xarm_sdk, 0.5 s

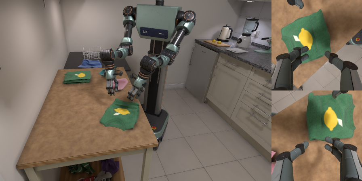R 618 -69 100, 11 25 -96, 98 11 14, 43, tips 0 -31 145, 12 30 146, -12 29 147. L 628 79 103, 13 -25 -96, -96 22 -19, 43, tips 0 31 145, 12 -30 146, -12 -30 146. Base. Camera 1384 403 632, -80 -33 -50, -41 91 5
right.set_servo_cartesian([617.8, -68.8, 100.4, 171.7, -13.8, 98.4])
right.set_gripper_position(291)
right.move_thumb(0.0, -30.6, 145.2)
right.move_index(11.5, 29.9, 146.3)
right.move_middle(-11.5, 29.4, 146.6)
left.set_servo_cartesian([627.5, 79.2, 103.3, -168.9, -12.1, -105.5])
left.set_gripper_position(293)
left.move_thumb(0.0, 30.6, 145.2)
left.move_index(11.5, -30.1, 146.2)
left.move_middle(-11.5, -29.9, 146.3)
base.move(0.0, 0.0, 0.0)

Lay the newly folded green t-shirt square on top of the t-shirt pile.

right.set_servo_cartesian([611.2, -57.6, 56.5, 170.3, -13.8, 105.2])
right.move_thumb(0.0, -30.9, 145.2)
right.move_index(11.5, 30.2, 146.3)
right.move_middle(-11.5, 29.7, 146.6)
left.set_servo_cartesian([606.1, 86.2, 58.9, -170.0, -13.8, -99.6])
left.move_thumb(0.0, 30.6, 145.0)
left.move_index(11.5, -30.3, 146.2)
left.move_middle(-11.5, -30.5, 146.3)
